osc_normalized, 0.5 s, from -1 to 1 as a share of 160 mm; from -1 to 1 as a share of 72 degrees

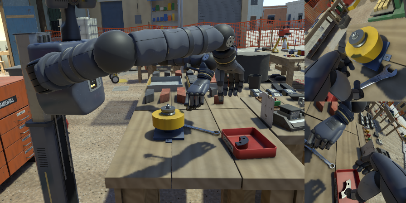R 618 -96 190, 0 2 -100, 40 92 2, 52, tips 15 13 124, 21 80 125, 4 80 125, -13 81 122, -27 83 110. L 516 54 81, -3 -5 -100, 51 86 -5, 16, tips 18 -25 106, 17 -69 107, 6 -43 74, -10 -40 66, -21 -39 59. Base. Camera 509 -911 415, -16 94 -29, 99 15 -5

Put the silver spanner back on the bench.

[0.000, 0.000, 0.000, 0.000, 0.000, 0.000, -0.08, 0.000, 0.000, 0.000, 0.000, 0.000, 0.000, 0.000, 0.000, 0.000, 0.000, 0.000, 0.000, 0.000, 0.000, 0.000, 0.002, -0.004, -0.071, -0.001, 0.001, -0.002, 0.67, 0.000, 0.000, 0.000, 0.000, 0.000, 0.000, 0.000, 0.000, 0.000, 0.000, 0.000, 0.000, 0.000, 0.000, 0.000, 0.000, 0.000, 0.000]
